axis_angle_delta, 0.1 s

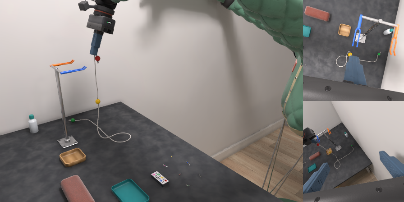R 800 -71 1346, 58 49 -66, 56 -82 -11, 110. L 869 336 1153, 21 29 -93, 82 -58 0, 0. Camera 403 1132 1353, 28 -87 -40, -95 -30 0

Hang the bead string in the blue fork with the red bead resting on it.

right position: 0.0 0.0 0.0
left position: 0.9 1.0 -0.4
